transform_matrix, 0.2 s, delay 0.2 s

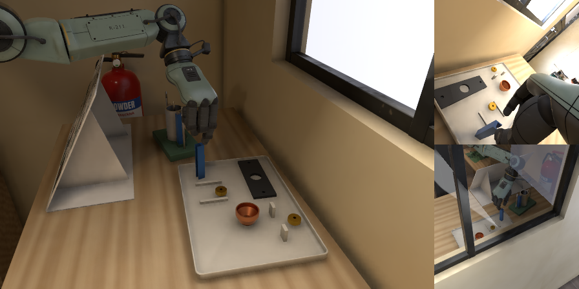R 718 55 931, -6 -2 -100, 31 -95 0, 15, tips 20 32 148, 21 81 150, 8 53 90, -13 48 80. Camera 590 -630 1289, 21 85 -49, 97 -24 0
matrix: 0.951 0.305 -0.058 0.718 0.304 -0.952 -0.022 0.055 -0.062 0.003 -0.998 0.931; gripper: 0.015; thumb: 0.020 0.032 0.148; index: 0.021 0.081 0.150; middle: 0.008 0.053 0.090; ring: -0.013 0.048 0.080

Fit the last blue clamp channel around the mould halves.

matrix: 0.951 0.302 -0.064 0.718 0.301 -0.953 -0.021 0.055 -0.067 0.000 -0.998 0.927; thumb: 0.020 0.033 0.148; index: 0.020 0.081 0.150; ring: -0.013 0.049 0.080
